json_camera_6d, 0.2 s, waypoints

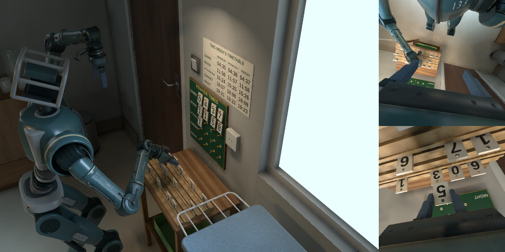R -78 180 1747, 64 39 66, -47 -48 74, 39. L -403 -210 1536, 2 83 55, -50 -47 73, 110. Camera 1930, -2 -83 -55
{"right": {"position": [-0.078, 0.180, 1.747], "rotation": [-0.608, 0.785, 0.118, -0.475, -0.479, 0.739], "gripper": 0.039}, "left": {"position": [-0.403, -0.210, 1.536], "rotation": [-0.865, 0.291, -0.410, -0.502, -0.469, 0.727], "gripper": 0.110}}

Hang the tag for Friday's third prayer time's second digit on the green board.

{"right": {"position": [-0.023, 0.095, 1.748], "rotation": [-0.604, 0.788, 0.120, -0.477, -0.478, 0.737], "gripper": 0.030}, "left": {"position": [-0.402, -0.210, 1.537], "rotation": [-0.865, 0.291, -0.410, -0.502, -0.468, 0.727], "gripper": 0.110}}
